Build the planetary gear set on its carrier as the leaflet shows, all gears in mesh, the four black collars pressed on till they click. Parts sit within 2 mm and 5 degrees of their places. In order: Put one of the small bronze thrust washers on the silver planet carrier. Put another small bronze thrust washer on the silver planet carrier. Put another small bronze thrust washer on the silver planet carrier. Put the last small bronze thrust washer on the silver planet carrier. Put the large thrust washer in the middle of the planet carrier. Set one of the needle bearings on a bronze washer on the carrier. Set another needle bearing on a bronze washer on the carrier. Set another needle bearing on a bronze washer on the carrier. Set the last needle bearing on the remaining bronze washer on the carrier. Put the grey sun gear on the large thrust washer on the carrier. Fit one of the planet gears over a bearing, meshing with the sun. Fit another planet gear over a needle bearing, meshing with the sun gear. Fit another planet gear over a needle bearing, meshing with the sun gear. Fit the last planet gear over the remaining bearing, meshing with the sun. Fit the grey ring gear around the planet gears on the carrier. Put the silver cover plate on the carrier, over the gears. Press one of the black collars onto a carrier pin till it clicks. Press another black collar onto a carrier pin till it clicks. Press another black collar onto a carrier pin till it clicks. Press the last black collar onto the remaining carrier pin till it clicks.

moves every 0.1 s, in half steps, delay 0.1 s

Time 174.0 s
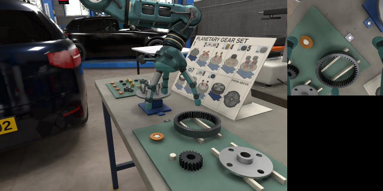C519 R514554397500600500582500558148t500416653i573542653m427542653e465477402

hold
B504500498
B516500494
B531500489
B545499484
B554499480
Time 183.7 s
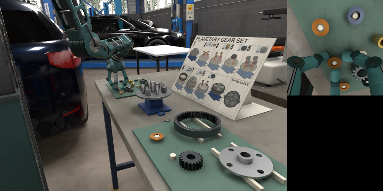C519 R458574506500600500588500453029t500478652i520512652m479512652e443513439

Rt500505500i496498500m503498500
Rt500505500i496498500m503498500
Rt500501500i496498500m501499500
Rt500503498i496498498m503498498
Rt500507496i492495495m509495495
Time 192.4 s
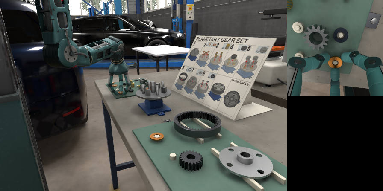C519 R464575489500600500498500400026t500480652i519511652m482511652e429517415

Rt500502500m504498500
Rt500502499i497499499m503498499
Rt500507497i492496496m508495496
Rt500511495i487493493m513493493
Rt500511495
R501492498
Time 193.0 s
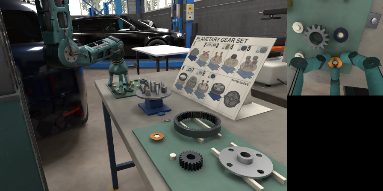C519 R464575489500600500498500400021t500482652i517510651m484509652e429517415

R501474498
R507446494500502500500
R515418482500504500500
R526408465500506500500
R539414448498508499500
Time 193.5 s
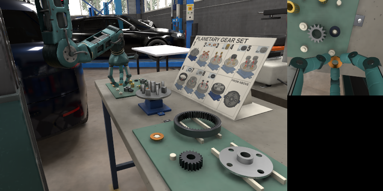C519 R466561486500600501496501400021t500482652i517510651m484509652e429517415

R548426435498508499500
R555438427498508499500
R560452420499508502500
R566464416499510502500
R567476412498510499500
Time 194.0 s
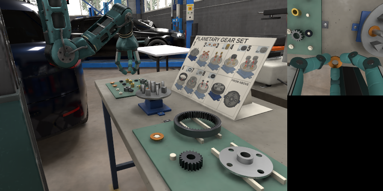C519 R480544468500600501489501401021t500482652i517510651m484509652e429517416

R567484412496508499500
R568492410498508499500
R570502411498508499500
R567514414498508499500t500511495i490493495m511492494
R563528419498506499500
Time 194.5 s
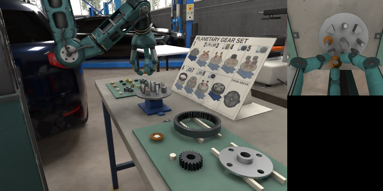C519 R498542444500600501480501402021t500482652i517510651m484509652e436516418

R547534437498506499500
R527534463
R512526485
Ri490493495m511492494
Ri490493495m511492494
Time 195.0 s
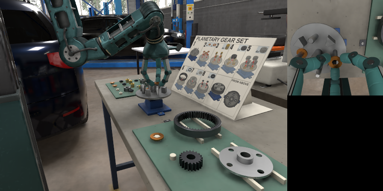C519 R506550433500600500477500403021t500482652i517510651m484509652e441516417

Ri490493495m511492494
Ri490493495m511492494
R500502500i490492495m511492494
R500504500i490492495m511492494
R500508500i490492495m511492494
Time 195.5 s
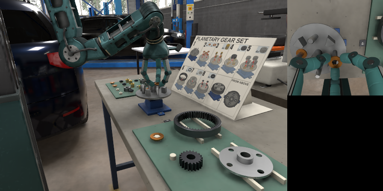C519 R506550433500600500477500403021t500482652i517510651m484509652e440516417

R500512500i490492495m511492494
R500514500i490492495m511492494
R500514500i490492495m511492494
R500510500i490492495m511491494
Ri491492495m511491494
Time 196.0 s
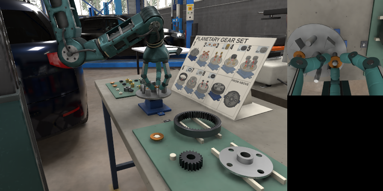C519 R506553433500600500477500403021t500482652i517510651m484509652e439516417

Ri491492495m511491494
Ri491492495m511491494
Ri491492495m510491494
Rt500506497i495496497m505496497
Rt500501500i499500500m501500500
Rt500499500i501500500m499500500
Rt500498500i501501500m499501500
Rt500498500i502501500m498501500
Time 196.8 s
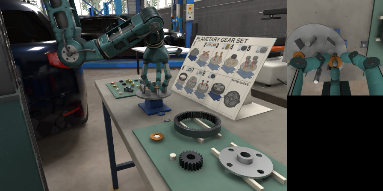C519 R506553433500600500477500403024t500480653i518510652m483510652e439516417

Rt500497500i502501500m498501500
Rt500495500i504502500m496502500
hold
hold
Rm497502501
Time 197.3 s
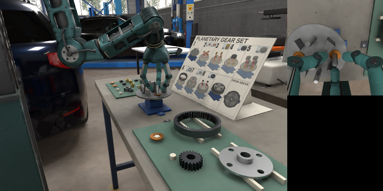C519 R506553433501600500477500403033t500475653i522513652m480512652e439516417

R499490502i500500501
R499472504m497502501
R489452517500498500500m499501500
R476434540500496500500
R463432563500496500500m501500500
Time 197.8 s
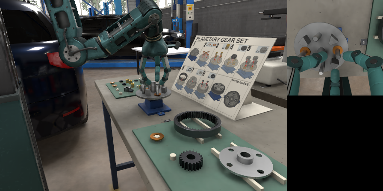C519 R505546436501600500478500402035t500474653i522513653m477513653e440516417

R453442580499494502500
R447458589499492502500
R444470592502492501500
R443480594502494501500
R443486596502494501500
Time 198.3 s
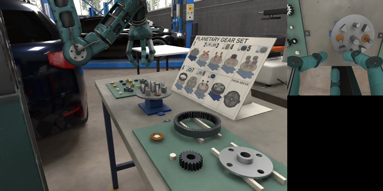C519 R491533458501600499484500401035t500474653i522513653m478513653e440516421

R443492596502492501500
R443500596502492501500
R444506597502492501500
R444512597502494501500
R444516597502494501500
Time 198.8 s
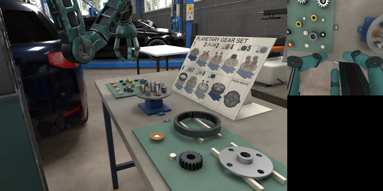C519 R476533483501600499491499400035t500474653i522513653m478513653e439516426

R443524594502492501500
R446530593502492501500
R447538589502494501500
R451550586502494501500
R455562581502492501500
